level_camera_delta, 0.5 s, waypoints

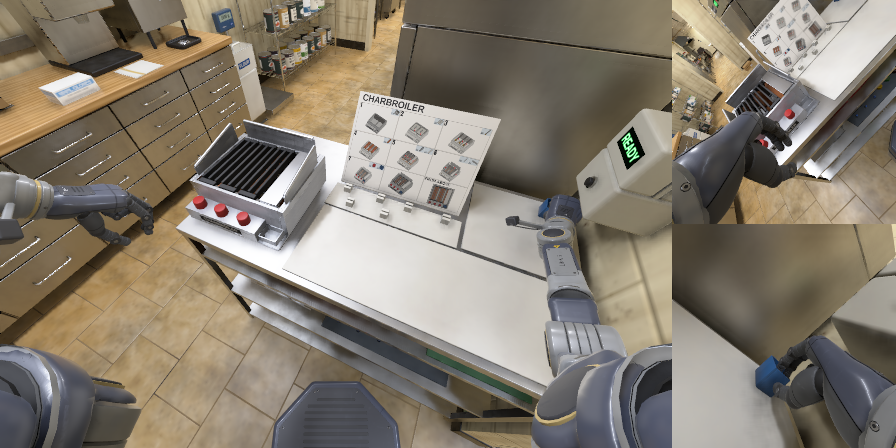R 672 599 515, 52 73 44, 37 -66 65, 13, tips 15 33 124, 23 61 125, 6 61 126, -9 41 65, -22 39 59. L -401 411 296, 1 100 0, -65 0 -76, 25, tips 15 -27 125, 24 -66 126, 7 -67 125, -10 -40 66, -21 -39 60. Base. Head 0 52. Camera 648, 0 79 61, 100 0 0

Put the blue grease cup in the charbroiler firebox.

R500503500500500500501t500499500i500499500m500500500r500500501l500500499 L500500500500500500501i500500500m500500500l500500500 B500500500
